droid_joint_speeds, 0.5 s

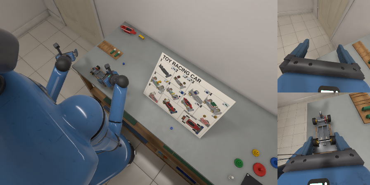R joints -17 -3 117 44 -84 127, 427 52 33, 17 77 -62, 98 -21 0, 69. L joints -6 -14 138 -40 -84 -139, 438 319 100, 58 58 -57, 71 -71 0, 94. Torso joints 557. Base. Camera 35 -433 1002, 37 22 -90, 47 -88 -2

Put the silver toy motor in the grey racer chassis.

[0.00, 0.00, -0.01, 0.00, 0.00, 0.00, 0.15, 0.00, 0.00, 0.00, 0.00, 0.00, 0.00, 0.00, 0.000, 0.000, 0.000, 0.000]
